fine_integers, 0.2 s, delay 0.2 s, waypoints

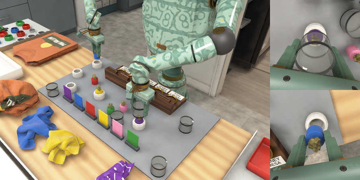R 285 -344 950, -1 0 -100, -17 -99 1, 34. L 491 150 952, 0 1 -100, -1 -100 -1, 55. Base. Camera 1089 627 1646, -61 -51 -61, -65 76 2
28490,-34403,94977,31261,-2617,-124,3381,49140,14958,95184,-31353,136,-5,5527,0,0,0

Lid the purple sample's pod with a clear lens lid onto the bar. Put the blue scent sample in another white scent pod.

28516,-34911,93524,31322,-329,-35,3171,49153,14964,95179,-31414,-29,-3,4538,39,-22,9
